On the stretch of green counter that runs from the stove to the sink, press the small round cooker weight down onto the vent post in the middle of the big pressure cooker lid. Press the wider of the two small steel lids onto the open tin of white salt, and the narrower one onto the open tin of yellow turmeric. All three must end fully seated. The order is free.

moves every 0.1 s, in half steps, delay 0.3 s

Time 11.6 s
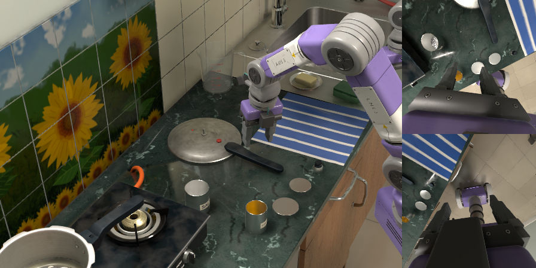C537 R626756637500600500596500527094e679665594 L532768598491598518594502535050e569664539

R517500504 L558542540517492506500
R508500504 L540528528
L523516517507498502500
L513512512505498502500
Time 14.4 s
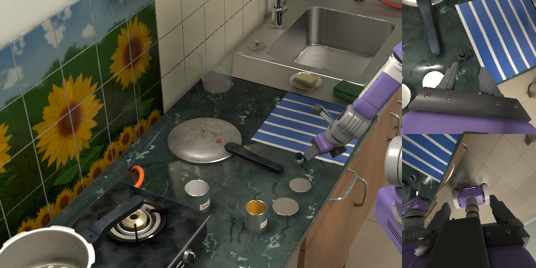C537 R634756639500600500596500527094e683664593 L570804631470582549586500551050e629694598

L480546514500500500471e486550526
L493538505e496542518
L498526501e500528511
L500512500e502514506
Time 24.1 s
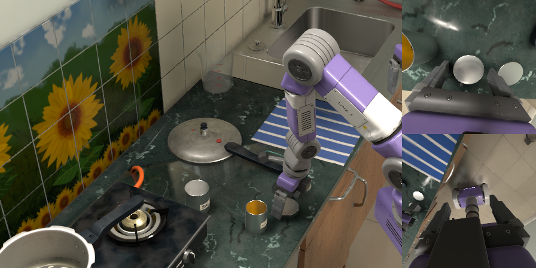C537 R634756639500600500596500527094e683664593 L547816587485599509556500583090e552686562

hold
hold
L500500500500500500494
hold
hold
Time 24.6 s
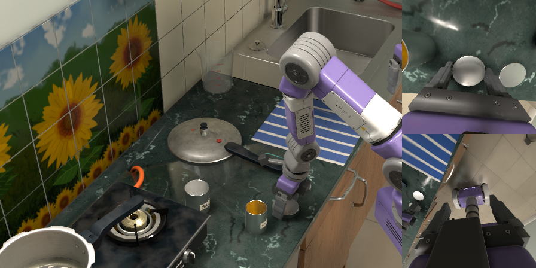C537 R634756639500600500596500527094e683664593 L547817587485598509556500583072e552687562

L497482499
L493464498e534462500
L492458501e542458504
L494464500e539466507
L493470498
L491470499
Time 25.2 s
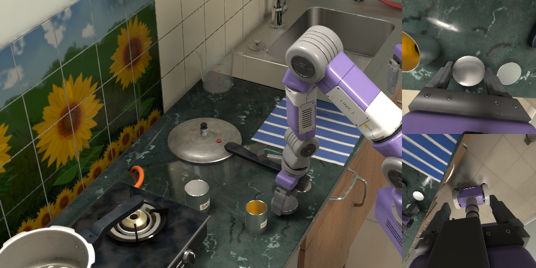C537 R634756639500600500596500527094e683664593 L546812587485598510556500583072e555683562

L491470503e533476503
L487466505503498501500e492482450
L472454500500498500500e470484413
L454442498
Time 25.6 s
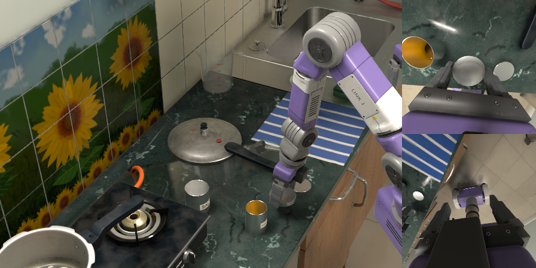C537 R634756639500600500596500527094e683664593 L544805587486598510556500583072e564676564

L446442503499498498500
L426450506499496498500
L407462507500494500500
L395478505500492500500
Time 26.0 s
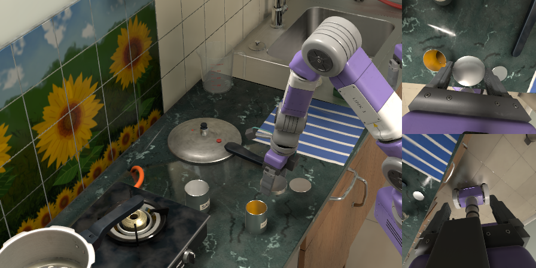C537 R634756639500600500596500527094e683664593 L535793587485598509554500584072e561671547

L391492506500492500500
L391498506500492500500
L393502506501492502500
L400504505501494502500
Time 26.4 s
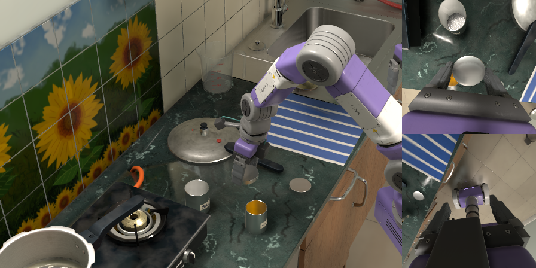C537 R634756639500600500596500527094e683664593 L516787588485599508550500587072e557673543

L414512504501494502500
L439526503
L465534502501498502500
L484530502
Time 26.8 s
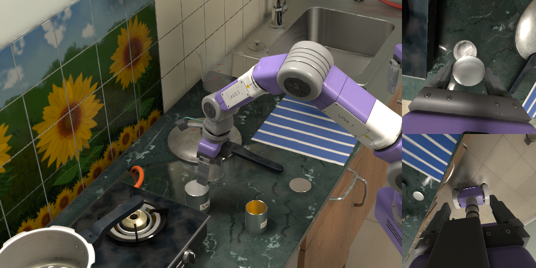C537 R634756639500600500596500527094e683664593 L493788589485599508545500589072e548683545

L496520500
L500512500
L502508499
L500504500
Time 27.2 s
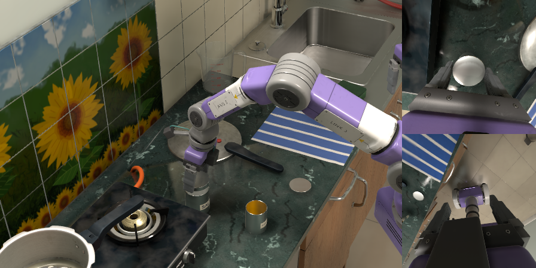C537 R634756639500600500596500527094e683664593 L486794590484598508544500590072e543691548

hold
L500500500
hold
L500502500500498500490
L500510500
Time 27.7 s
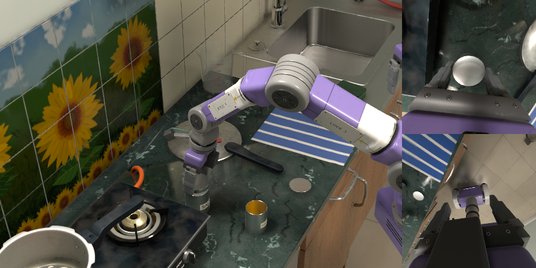C537 R634756639500600500596500527094e683664593 L487796590484598508544500590072e542692548

L500516500
L500516500
L500516500
L502518499
L502518499e490514497
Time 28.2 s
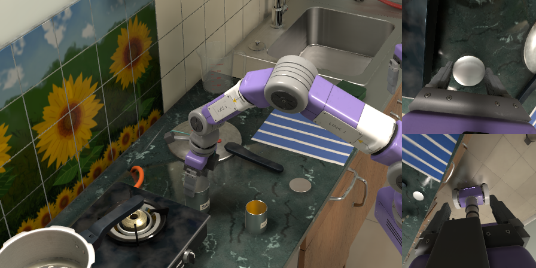C537 R634756639500600500596500527094e683664593 L487798590484598508543500590072e542693549

L501516502
L500520500
L502520499
L500518500
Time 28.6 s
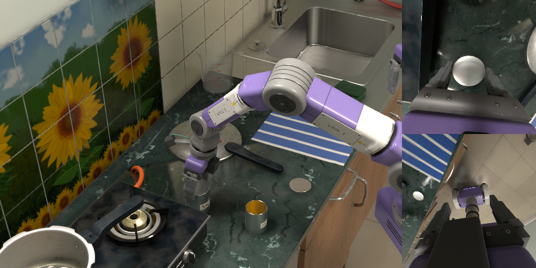C537 R634756639500600500596500527094e683664593 L487800590483598508543500590072e541695549

hold
hold
L502510499
L500504500499500498519
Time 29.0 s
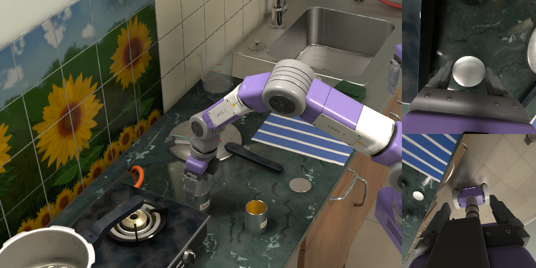C537 R634756639500600500596500527094e683664593 L487801590483598508543500590072e540695548

L500502500
hold
hold
L500500500
hold
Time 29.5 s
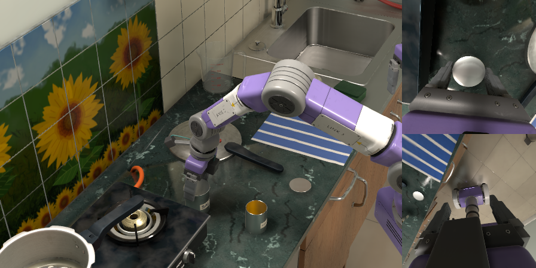C537 R634756639500600500596500527094e683664593 L487801590484598508543500590072e540695548

hold
hold
hold
L500482500
L505464502
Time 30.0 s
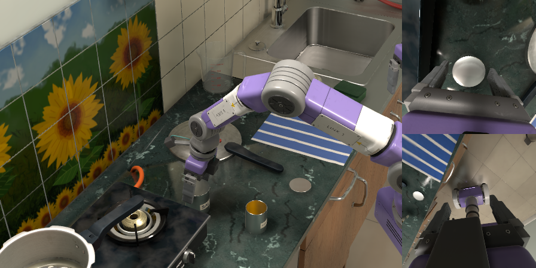C537 R634756639500600500596500527094e683664593 L487801590484598508543500590091e540695548

L529456508500504500500
L554460514500506500489
L575480519500508500500
L589504522499510498500
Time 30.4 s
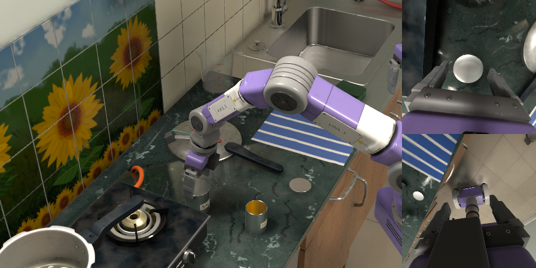C537 R634756639500600500596500527094e683664593 L488796590484598508544500590091e542693548

L596518524499510498500
L596520524500510500500
L596520524500510500500
L596520524500510500500
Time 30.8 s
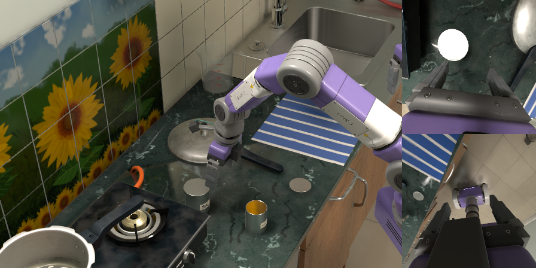C537 R634756639500600500596500527094e683664593 L508794595485598509550500586080e550683550

L597520526500510500500
L597518526499510498500e532490541
L596518524497512499500e536492544
L595520525500512500500e543494552
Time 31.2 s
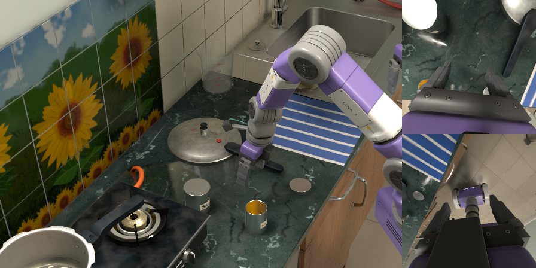C537 R634756639500600500596500527094e683664593 L529798601485598510557500582080e557678558

L589520522500510500500
L580520519500508500500
L559524516
L542528510500504500500
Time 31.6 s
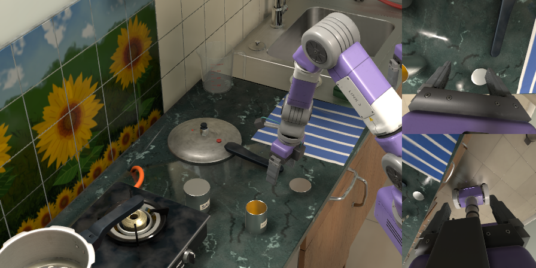C537 R634756639500600500596500527094e683664593 L549803606486598511564500577080e567677569

L521526505
L507520502
L500510500
hold
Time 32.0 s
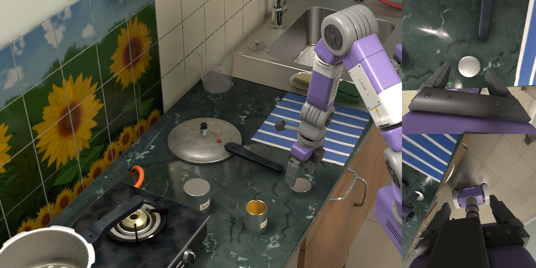C537 R634756639500600500596500527094e683664593 L559808608487598512566500575080e578679581

hold
L500512500
L500524500
L500528500
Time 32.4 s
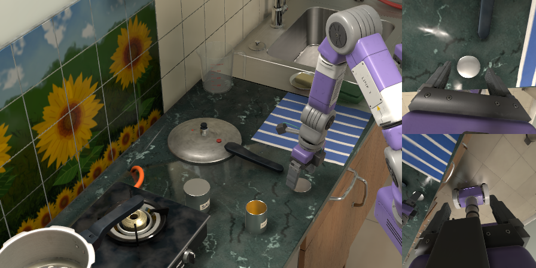C537 R634756639500600500596500527094e683664593 L559809608487598512566500575080e579680583

L500528500500500500477
L500522500
L498514501
hold
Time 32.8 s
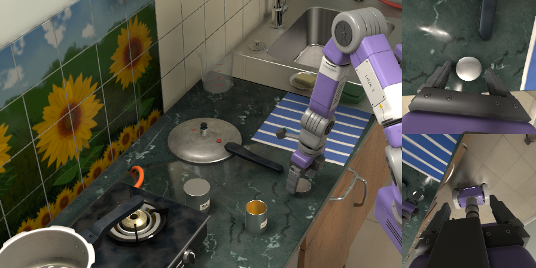C537 R634756639500600500596500527094e683664593 L559815608487598512566500575080e585685591

L500502500
hold
hold
hold
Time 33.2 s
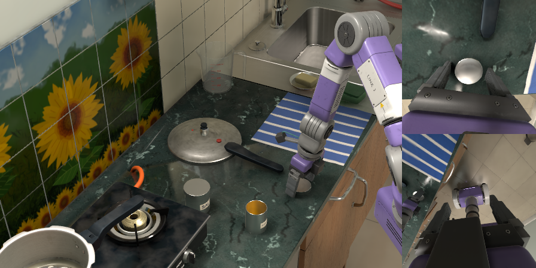C537 R634756639500600500596500527094e683664593 L559817609487598512566500575080e586687593

hold
L497482497
L495462493
L491440486499498498500
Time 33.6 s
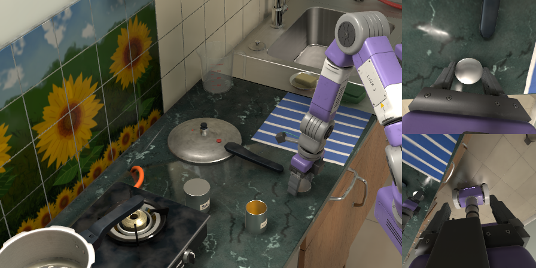C537 R634756639500600500596500527094e683664593 L559817609487598512566500575061e586687593

L481422477500496500500
L463418463500494500500
L454432445500490500500
L443456432500486500500
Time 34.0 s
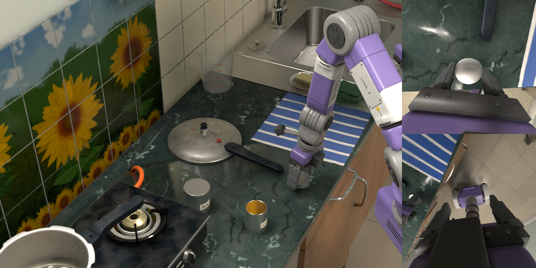C537 R634756639500600500596500527094e683664593 L557804606487598511565500576061e574676575

L434476426500484500500
L431488423499482498500
L431494423500482500500
L437496428498484501500
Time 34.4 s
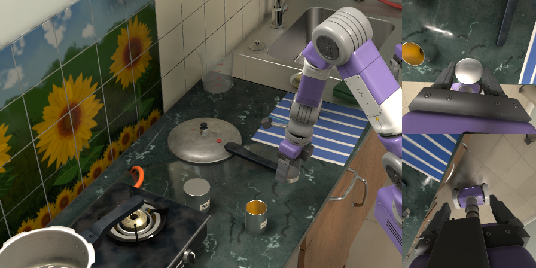C537 R634756639500600500596500527094e683664593 L545794592486598510557500582061e566669554

L444498436498486501500
L453502449500488500500
L465508462500490500500
L478512476
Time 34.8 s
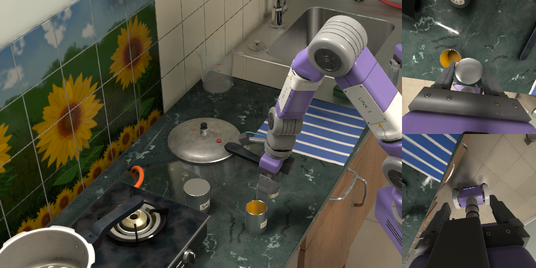C537 R634756639500600500596500527094e683664593 L531793576485599508547500588061e563669544

L491514488
L497512497501498502500
L498510501
L500506500500500500500
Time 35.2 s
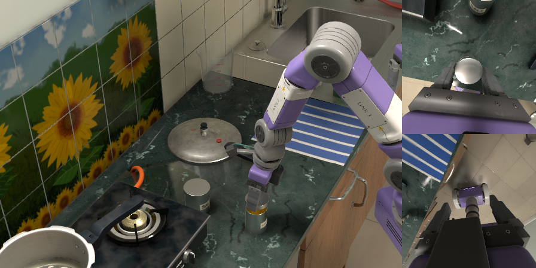C537 R634756639500600500596500527094e683664593 L526795570485599507543500590061e561670542

hold
hold
L500506500500500500490
L500514500
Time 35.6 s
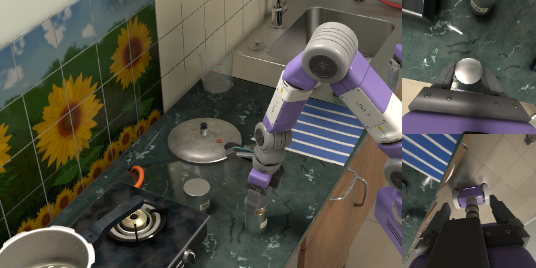C537 R634756639500600500596500527094e683664593 L526797570484598507543500591061e559672543

L501516502
L500516500
L500516500
L500516500
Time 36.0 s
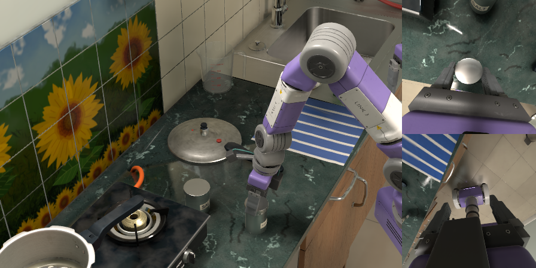C537 R634756639500600500596500527094e683664593 L526798570484598507543500591061e559672544

L500516500
L500518500
L500520500
hold
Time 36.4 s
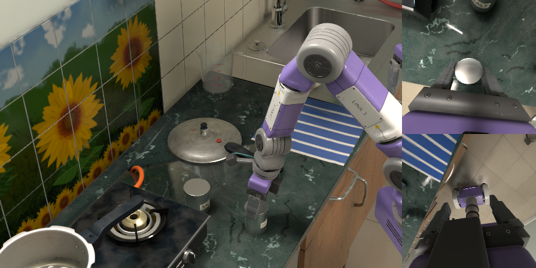C537 R634756639500600500596500527094e683664593 L526801570484598507542500591061e557674548

hold
hold
L500510500
L500506500499500498520
L500502500
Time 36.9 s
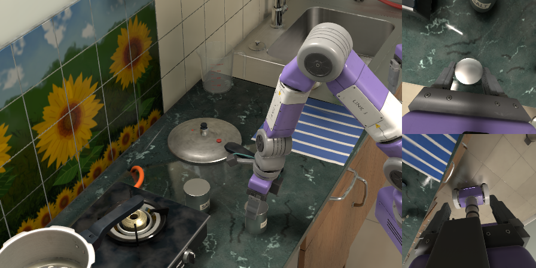C537 R634756639500600500596500527094e683664593 L526801570483598508543500590061e558674549

hold
hold
hold
hold
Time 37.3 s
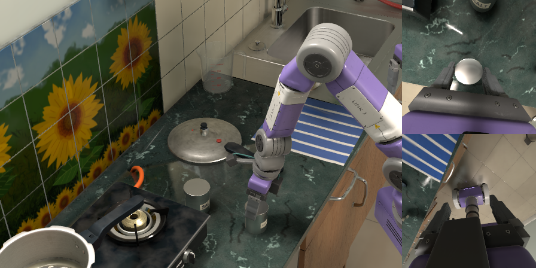C537 R634756639500600500596500527094e683664593 L526802570484598507543500591078e557674548

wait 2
L500486500
L502468499
L504450499
L506436498
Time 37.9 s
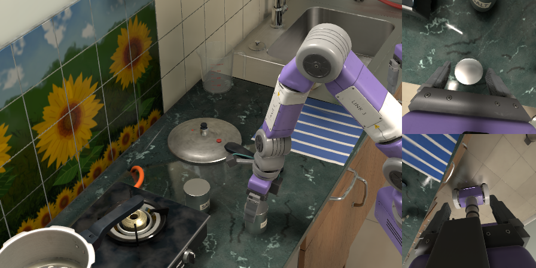C537 R634756639500600500596500527094e683664593 L526802570484598507543500590081e557675548

L511432494
L516436492
L519446493
L519458493
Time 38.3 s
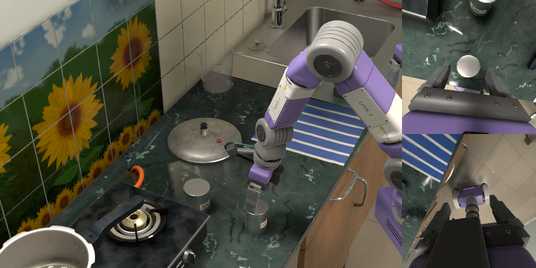C537 R634756639500600500596500527094e683664593 L526789570484598508543500590081e565667537

L515472494
L509482495
L505490496
hold
